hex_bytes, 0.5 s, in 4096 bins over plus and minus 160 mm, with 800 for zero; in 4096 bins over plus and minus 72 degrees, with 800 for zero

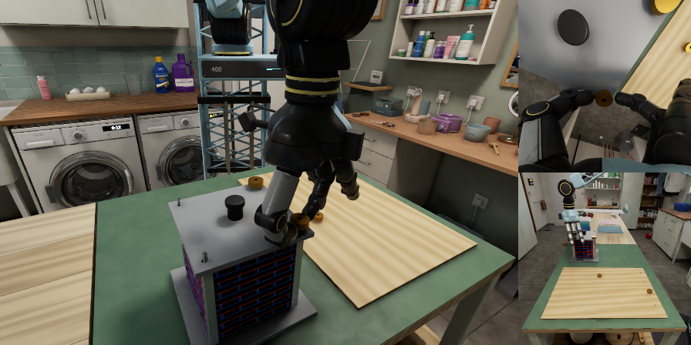R 59 238 315, 0 100 0, 62 0 78, 33, tips 0 -30 158, 30 123 159, 0 27 160, -30 121 160. Base. Camera 413, 0 44 90, 100 -1 0

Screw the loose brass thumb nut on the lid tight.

7FE8017FB802804619C8E80080080080080A7F280080080080080D7F5800800800
